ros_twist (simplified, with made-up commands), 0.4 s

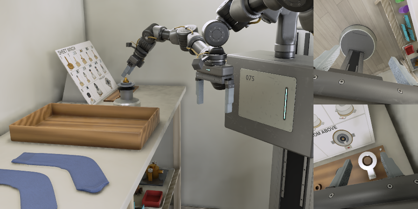R 67 -987 91, 37 -48 -80, -79 -61 0, 64. L 314 -43 169, 0 0 -100, 0 -100 0, 110. Base. Camera 1045 721 468, -55 -79 -27, -82 57 -2

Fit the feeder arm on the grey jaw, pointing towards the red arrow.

right_twist: {linear: {x: 0.003, y: -0.005, z: -0.011}, angular: {x: 0.00, y: 0.00, z: 0.00}}
right_gripper: {position: 0.064}
left_twist: {linear: {x: 0.000, y: 0.000, z: 0.000}, angular: {x: 0.00, y: 0.00, z: 0.00}}
left_gripper: {position: 0.110}
cmd_vel: {linear: {x: 0.000, y: 0.000}, angular: {z: 0.000}}
